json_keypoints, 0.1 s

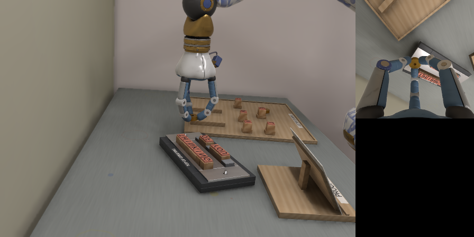R 641 104 75, -2 0 -100, -38 92 1, 19, tips 0 -17 146, 15 9 145, -16 9 146. Base. Camera 697 945 347, -2 -95 -32, -100 0 6
{"arm": {"points": [643.4, 104.1, 194.5, 648.8, 86.1, 74.4, 633.8, 122.2, 74.7], "thumb": [0.0, -16.9, 145.8], "index": [15.1, 9.2, 145.2], "middle": [-16.0, 8.6, 146.0]}, "base": [0.0, 0.0, 0.000]}

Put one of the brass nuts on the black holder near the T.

{"arm": {"points": [655.4, 123.2, 194.2, 663.2, 106.0, 74.1, 645.4, 140.9, 74.4], "thumb": [0.0, 11.8, 127.8], "index": [-16.6, -10.0, 119.4], "middle": [18.1, -12.2, 118.1]}, "base": [0.0, 0.1, 0.000]}
